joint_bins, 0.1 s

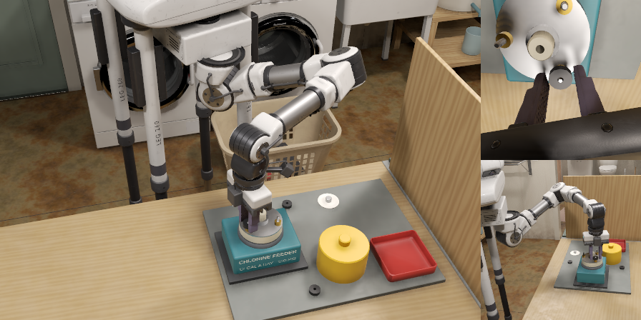R joints -37 113 82 112 66 88 -164, 640 -171 149, 0 -1 -100, 100 -4 0, 30. Torso joints 593. Base. Camera 1411 -679 1110, -64 41 -65, 54 84 0

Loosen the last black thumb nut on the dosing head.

129 124 126 128 130 132 147 69 128 128 128 128
